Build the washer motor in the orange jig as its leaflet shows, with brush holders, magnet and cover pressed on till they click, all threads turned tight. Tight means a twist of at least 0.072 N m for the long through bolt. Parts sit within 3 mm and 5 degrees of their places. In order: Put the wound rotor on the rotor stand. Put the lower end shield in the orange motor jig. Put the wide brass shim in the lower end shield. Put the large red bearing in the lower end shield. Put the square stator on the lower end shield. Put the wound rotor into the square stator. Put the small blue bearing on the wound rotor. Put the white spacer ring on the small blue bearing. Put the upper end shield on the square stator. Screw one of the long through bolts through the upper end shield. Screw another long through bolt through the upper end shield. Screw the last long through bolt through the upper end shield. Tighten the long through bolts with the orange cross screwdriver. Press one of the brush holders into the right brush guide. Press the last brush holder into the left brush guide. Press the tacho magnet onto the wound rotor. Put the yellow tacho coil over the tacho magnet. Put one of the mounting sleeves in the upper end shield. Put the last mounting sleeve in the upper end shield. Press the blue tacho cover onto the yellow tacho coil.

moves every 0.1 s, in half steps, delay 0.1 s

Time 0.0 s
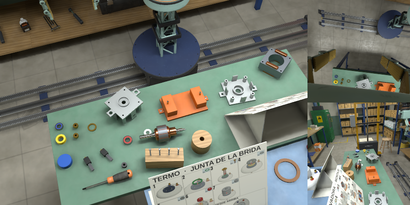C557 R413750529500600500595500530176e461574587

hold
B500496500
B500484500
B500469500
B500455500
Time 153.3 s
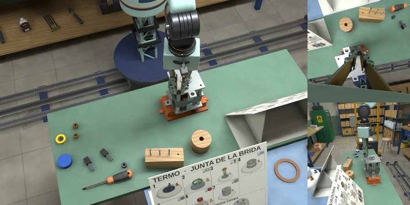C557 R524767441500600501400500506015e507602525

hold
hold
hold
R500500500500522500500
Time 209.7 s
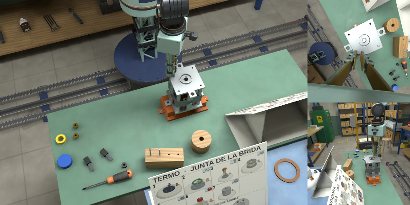C557 R517767462500600500481500402015e503591536

R500500500500414500500
R500500500500414500500
R500500500500414500500
R500500500500414500500
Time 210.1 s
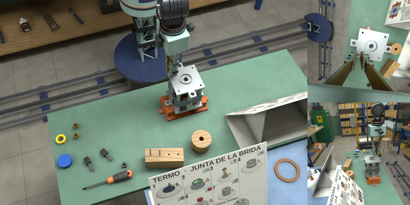C557 R517767462500600500549500413015e503591536

R500500500500416500500
R500500500500414500500
R500500500500414500500
R500500500500414500500
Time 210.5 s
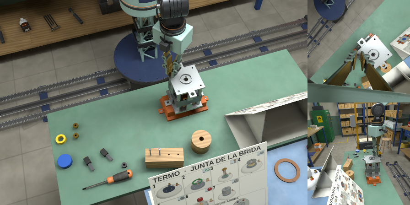C557 R517767462500600500590500457015e503591536

R500500500500414500500
R500500500500414500500
R500500500500414500500
R500500500500414500500
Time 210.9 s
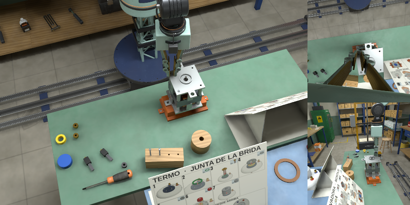C557 R517767462500600500599500510015e503591536

R500500500500414500500
R500500500500416500500
R500500500500414500500
R500500500498414500500
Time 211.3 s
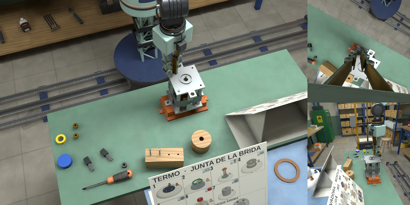C557 R517767462500600500575500566015e503591536

R500500500498414500500
R500500500500414500500
R500500500500414500500
R500500500500414500500
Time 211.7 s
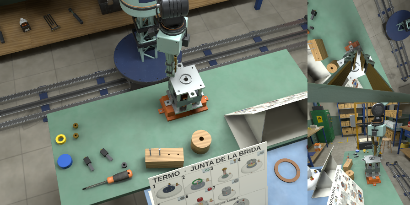C557 R517767462500600500515500599015e503591536

R500500502500414500500
R500500500500414500500
R500500500500414500500
R498500500500416500500
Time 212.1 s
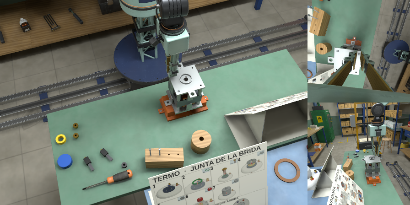C557 R517767462500600500455500589015e503591536

R500500500500414500500
R500500500500414500500
R500500500500414500500
R500500500500414500500
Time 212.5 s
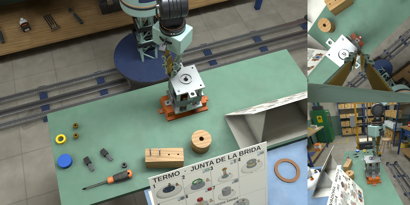C557 R517767462500600500415500553015e503591536

R500500500500432500500
R500500500500466500500
hold
hold
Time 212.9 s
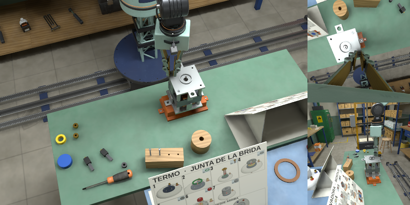C557 R517767462500600500400500509015e503591536

hold
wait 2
R500502500
hold
hold
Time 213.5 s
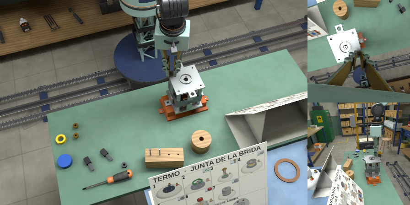C557 R517767462500600500400500510015e503591536

hold
R498500500500500500485
hold
R500500500
hold
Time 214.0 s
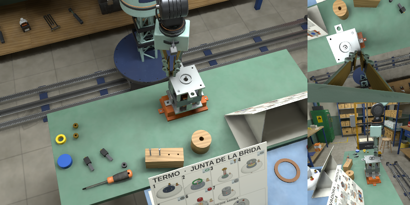C557 R516767462500600500400500510009e503591536

hold
hold
R502500500500518500500
R502500500500552500500
R502500500500576500500
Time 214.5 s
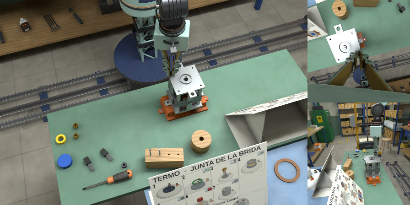C557 R516767462500600500401500514008e503591536

R502500500500586500500
R502500500500586500500
R502500500500586500500
R502500500500588500500
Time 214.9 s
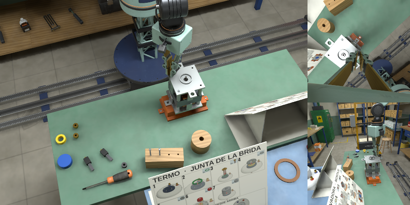C557 R516767462500600500425500566008e503591536

R502500500500588500500
R502500498500586500500
R502500498500586500500
R504500498500588500500
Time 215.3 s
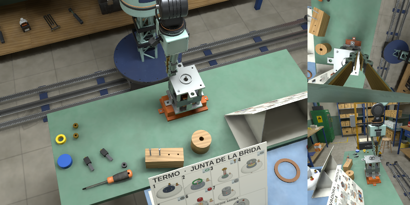C557 R516767462500600500484500599008e503591536

R504500498498588500500
R504500498498588500500
R502500498498586498500
R502500498500586498500
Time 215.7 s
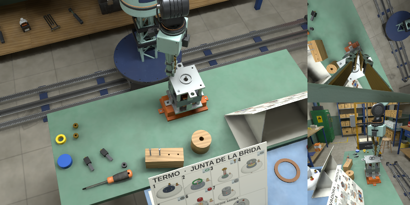C557 R516767463499600500538501592008e504591536

R502500498500586498500
R502500498500588500500
R502500498498588500500
R502500498498588500500
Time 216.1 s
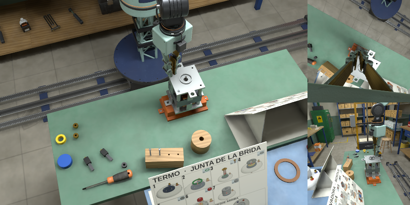C557 R516767463500600500584500554008e503591536

R502500498500586498500
R502500498500586498500
R502500498500588498500
R502500498498588500500
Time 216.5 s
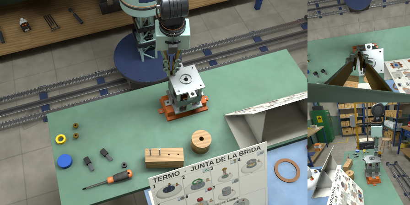C557 R516767463500600501600500494008e503591536

R502500498498586500500
R502500498500586500500
R502500498500588500500
R500500498500588498500
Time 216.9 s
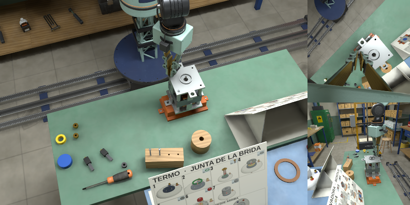C557 R517767463499600500578501437008e504591536

R500500498498586498500
R500500498498586500500
R502500498500586500500
R502500498500586500500
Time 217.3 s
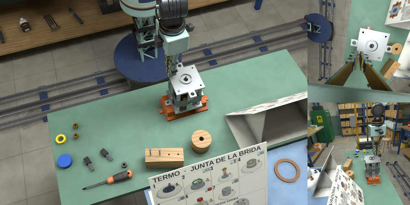C557 R516767463500600500527500404007e503591536

R500500498500586498500
R502498498498588500500
R500498498498588502500
R502498498500586500500
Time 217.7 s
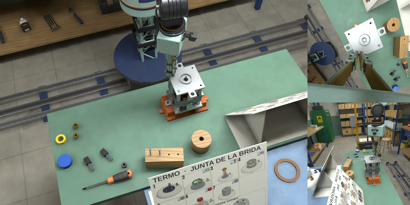C557 R516767462500600501465500406007e503591536

R500498498500586498500
R500498498500586498500
R502498500498580500500
R502498500498550500500
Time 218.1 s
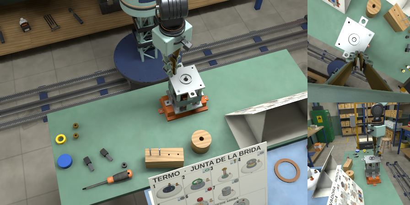C557 R516767462500600501417501444007e503591535

R502498500500520500500
R502498498500502500500
hold
hold
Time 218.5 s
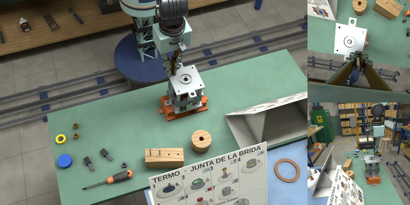C557 R516767462500600501406500465007e503591536

R500500500500500500500
hold
hold
hold
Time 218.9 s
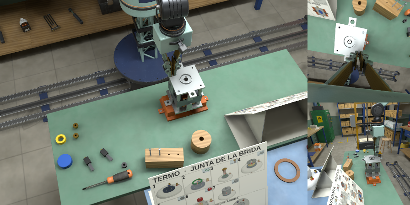C557 R516767462500600501406500465007e503591535

R500500500500500500510
R500500500500500500507
hold
hold
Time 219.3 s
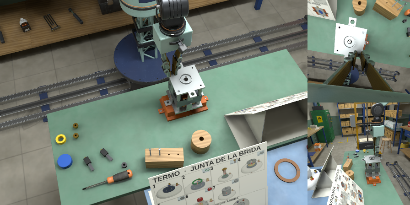C557 R516767462500600501406500465015e503591536

R500500500500496500500
R500500500500472500500
R500500500500442500500
R502500500500424500500
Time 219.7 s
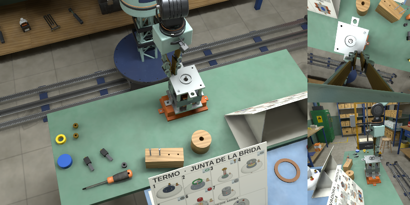C557 R516767462500600501412500453015e503591536

R502500500500418500500
R500500500500416500500
R500500500500414500500
R500500500500414500500
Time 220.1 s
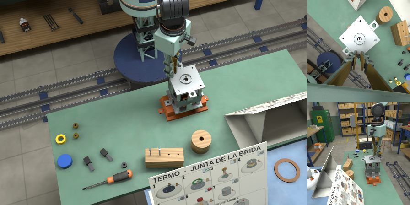C557 R517767462500600500453500412015e504591536

R500500500500414500500
R498500500500414500500
R500500500500414500500
R500500500500414500500
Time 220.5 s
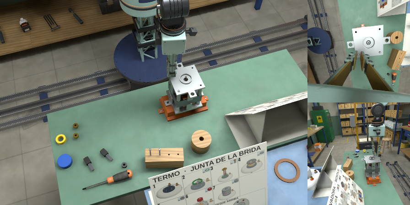C557 R517767462499600500513500401015e504591536

R500500500500414500500
R500500500500414500500
R500500500500414500500
R500500500500414500500
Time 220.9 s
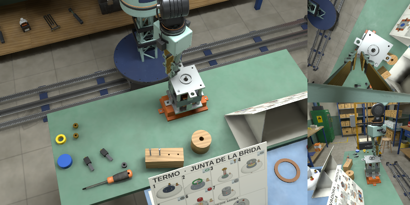C557 R517767462500600500568500427015e504591536

R500500500500414500500
R500500500500414500500
R500500500500414500500
R500500500500416500500
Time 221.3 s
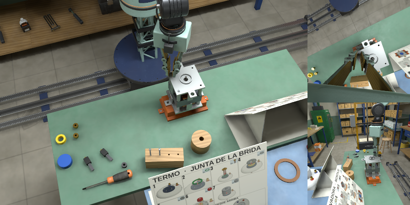C557 R517767462500600499598500481015e503591536

R500500500500416500500
R500500500500414500500
R500500500500414500500
R500500500500414502500
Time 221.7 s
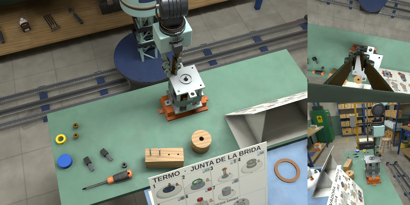C557 R517767462500600500591500541015e503591536

R500500500500414502500
R500500500500414500500
R500500500500414500500
R500500500500414500500
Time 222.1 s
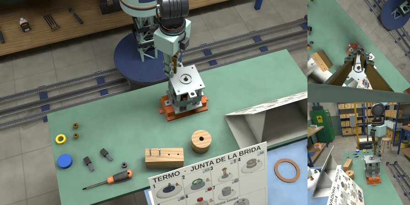C557 R517767462500600500550500587015e503591536

R500500500500414500500
R500500500500416500500
R500500500500414500500
R500500500500414500500
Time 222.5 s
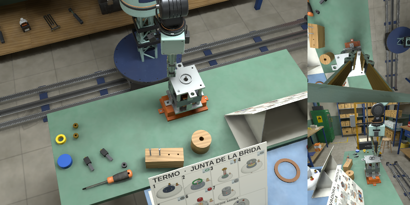C557 R517767462500600500491500600015e503591536

R500500500500414500500
R500500500500414500500
R500500500500414500500
R500500500500414500500
